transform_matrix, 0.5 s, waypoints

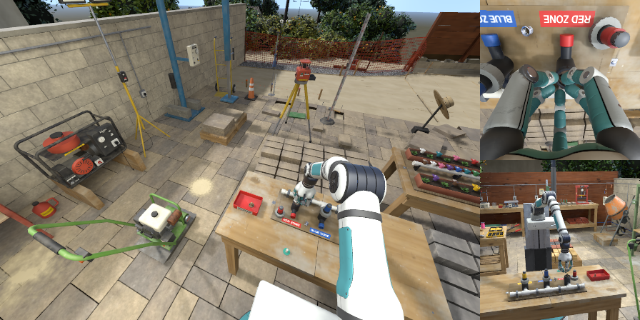R 683 121 115, 0 0 -100, 81 58 0, 17, tips 0 -17 145, 15 -5 144, 9 13 144, -10 13 144, -15 -5 144. Base. Camera 20 220 981, 67 28 -69, 39 -92 0
matrix: -0.582 0.813 -0.002 0.683 0.813 0.582 0.001 0.121 0.002 -0.001 -1.000 0.115; gripper: 0.017; thumb: 0.000 -0.017 0.145; index: 0.015 -0.005 0.144; middle: 0.009 0.013 0.144; ring: -0.010 0.013 0.144; little: -0.015 -0.005 0.144
base: 0.000 0.000 0.000

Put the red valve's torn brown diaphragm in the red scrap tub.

matrix: -0.582 0.813 -0.001 0.697 0.813 0.582 0.004 0.135 0.004 0.001 -1.000 0.086; gripper: 0.014; thumb: 0.000 -0.014 0.147; index: 0.014 -0.005 0.147; middle: 0.009 0.012 0.146; ring: -0.009 0.012 0.146; little: -0.014 -0.005 0.147
